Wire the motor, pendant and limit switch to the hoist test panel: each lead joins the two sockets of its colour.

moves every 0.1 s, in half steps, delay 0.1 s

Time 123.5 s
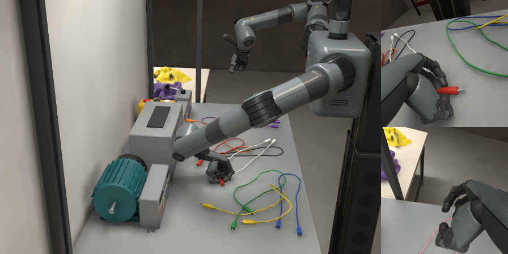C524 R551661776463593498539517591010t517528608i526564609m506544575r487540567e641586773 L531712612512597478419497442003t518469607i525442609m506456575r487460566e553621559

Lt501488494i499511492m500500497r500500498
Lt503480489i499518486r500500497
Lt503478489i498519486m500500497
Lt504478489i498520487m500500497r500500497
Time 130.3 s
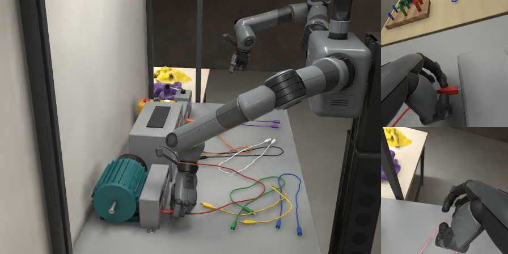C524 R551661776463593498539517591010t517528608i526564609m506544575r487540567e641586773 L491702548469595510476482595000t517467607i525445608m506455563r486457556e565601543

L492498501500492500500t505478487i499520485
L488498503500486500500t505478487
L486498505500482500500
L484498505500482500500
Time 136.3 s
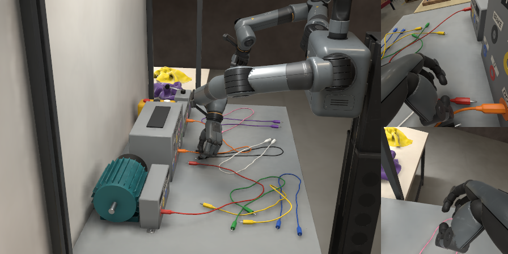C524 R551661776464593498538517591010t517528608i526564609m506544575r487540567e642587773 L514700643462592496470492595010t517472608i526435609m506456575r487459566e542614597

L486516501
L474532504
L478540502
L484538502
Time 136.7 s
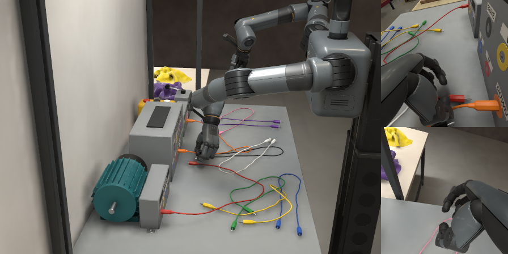C524 R551661776464593498538517591010t517528608i526564609m506544575r487540567e642587773 L511705643462592496470492595010t517472608i526435609m506456575r487459566e542616599

L492532501
L498524500
L500520500
L500516500
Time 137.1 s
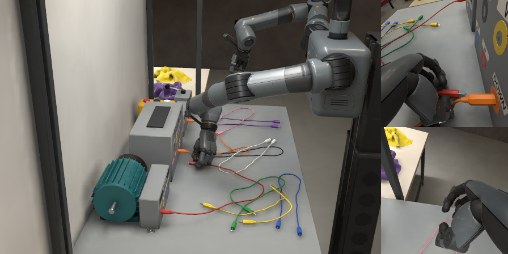C524 R551661776463593498538517591010t517528608i526564609m506544575r487540567e642587773 L509711644461592496470491595010t518472607i526435609m506456575r487459566e543621602

Lt499500500
hold
hold
Lt499496500i500505500
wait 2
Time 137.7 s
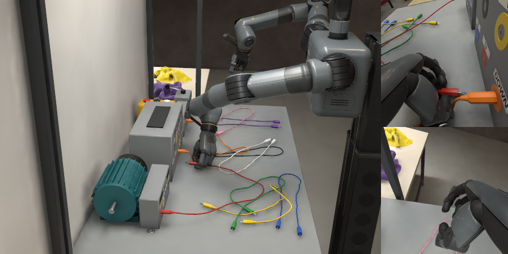C524 R551661776463593498538517591010t517528608i526564609m506544575r487540567e641587773 L509712644461592496470491595007t518471607i525437609m506456575r487459566e543621602

L502504500t499497500i499505500
Li499505500
hold
Lt500493497i499508496m500500499r500500499
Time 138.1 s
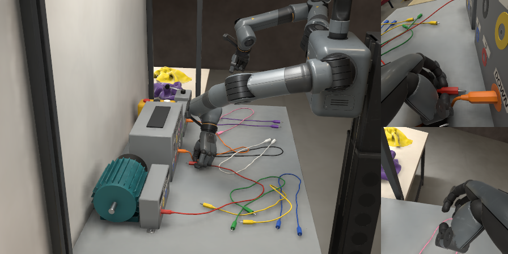C524 R551661776463593498538517591010t517528608i526564609m506544575r487540567e642587773 L509712644461592496470491595003t518468607i525442609m506456575r487459566e543621602

Lt502483492i499517489m500500497r500500497
Lt503475486i498522483
Lm500500497r500500497
Lm500500497r500500497
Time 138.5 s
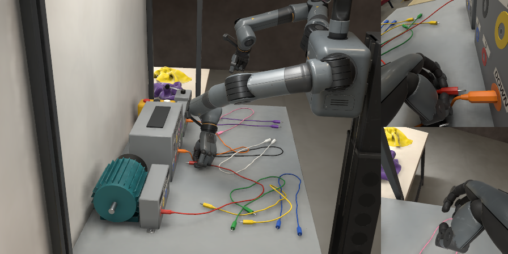C524 R551661776464593498538517591010t517528608i526564609m506544575r487540567e642587773 L509712644461592496470491595000t517467606i525445607m506456572r487459564e543621602

Lm500500497
Li498521485m500500497r500500497
Lm500500497r500500497
hold
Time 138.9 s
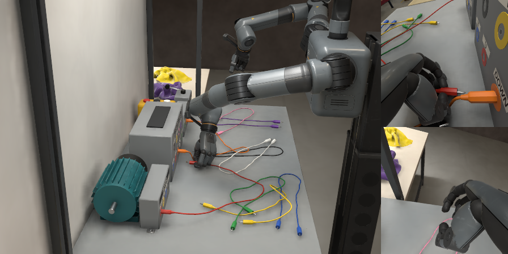C524 R551661776463593498538517591010t517528608i526564609m506544575r487540567e642587773 L509712644461592497470491595000t516466606i525445607m506456569r487459561e543621602

L502494498t506477487m500500497r500499497
L502478498
L506454495502498500500
L515432491508498499500t507480490i499519487m500499498r500499498
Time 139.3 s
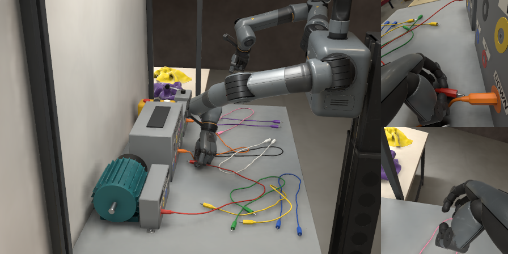C524 R551661776464593498538517591010t517528608i526564609m506544575r487540567e642587773 L509709643462592497470491595000t513465606i525446608m506456565r487458557e542618600

L534426477516498498500t507484492i499516490m500499498
L560436458522496496500t507483492r500499499
L556464451524494496500t507480490i499518487
L524500458522496496500t507478488i498520485
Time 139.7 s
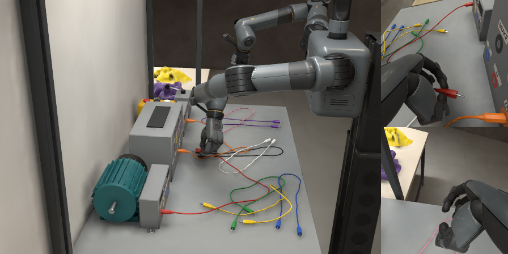C524 R551661776464593498538517591010t517528608i526564609m506544575r487540567e642587773 L517696639463593506468481593000t513466607i525446608m506455563r486457556e542609586

L491518471514498497500
L469518491t507483491i499517489m500499499r500499499
L468512501t507487494i499513492m500499498
L484504503t507489496i499511494m500500499
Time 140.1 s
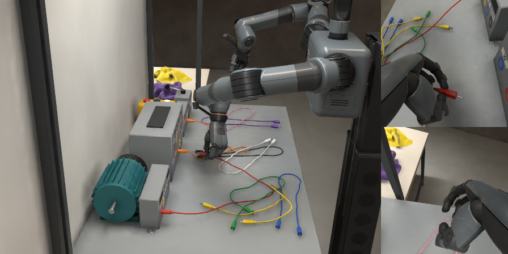C524 R551661776464593498538517591010t517528608i526564609m506544575r487540567e642587773 L516697633464592515466472590000t512465606i525446608m506455563r486457555e544609576

hold
Lm500501501r500500501
hold
hold
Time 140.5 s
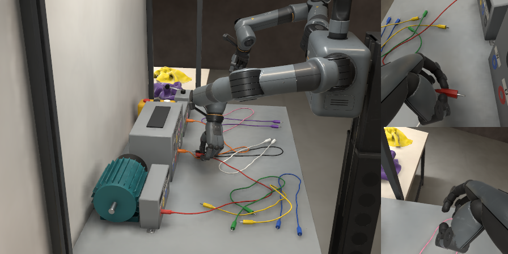C524 R551661776463593498538517591010t517528608i526564609m506544575r487540567e642587773 L515697633464592515466472590000t514466608i525445609m506455562r486456556e544609576

L486506501500488500500
L470510503500480500500
L462514504500482500500
L462514504500488502500
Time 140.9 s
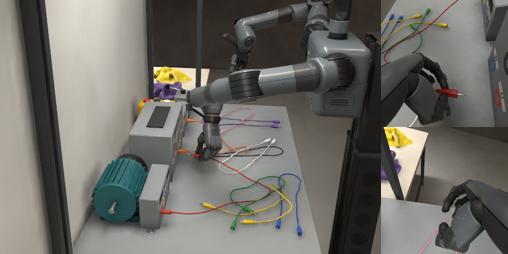C524 R551661776464593498538517591010t517528608i526564609m506544575r487540567e642587773 L511699633463592512458472586000t514467608i525445609m506455563r486456556e543611579

L468516503500494502500t504487494r500501500
L478514502
L490508499
L498502500
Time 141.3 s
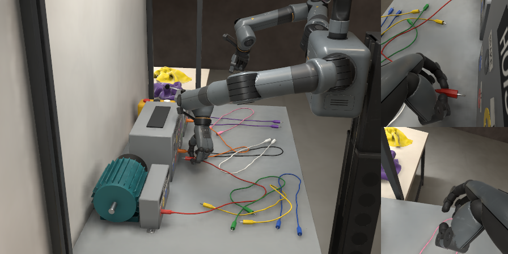C524 R551661776464593498538517591010t517528608i526564609m506544575r487540567e642587773 L505702634462592510454472585000t514466608i525445609m506455563r486457556e543613582

hold
hold
L494500501500496500500
L486498501
L482498502500498500500
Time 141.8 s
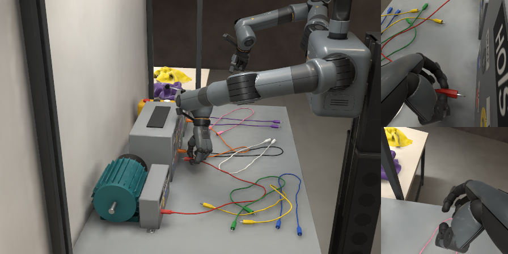C524 R551661776464593498538517591010t517528608i526564609m506544575r487540567e642587773 L504702634462592510454472584000t514466608i525445609m506455563r486457556e543614583

L480500502
L484500502
L488500501
L490500501
